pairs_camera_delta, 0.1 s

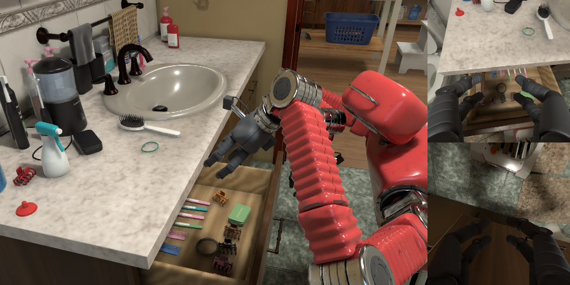R 262 142 1082, -20 85 49, 8 52 -85, 27, tips 18 -22 146, 18 21 146, -18 21 146, -18 -21 146. L 16 38 802, -57 54 62, 40 -48 78, 56, tips 18 36 146, 18 -36 147, -18 -36 146, -18 36 147. Camera 1392, -1 -86 -52

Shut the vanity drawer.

R: position x=-3 y=+0 z=+0 grip=+1 thumb thumb_x=+0 thumb_y=+0 thumb_z=+0 index index_x=+0 index_y=+0 index_z=+0 middle middle_x=+0 middle_y=+0 middle_z=+0 ring ring_x=+0 ring_y=-1 ring_z=+0 | L: position x=+0 y=+0 z=+0 rotation rx=-0.1 ry=+0.0 rz=+0.0 grip=-1 thumb thumb_x=+0 thumb_y=+0 thumb_z=+0 index index_x=+0 index_y=+0 index_z=+0 middle middle_x=+0 middle_y=+0 middle_z=+0 ring ring_x=+0 ring_y=+0 ring_z=+0
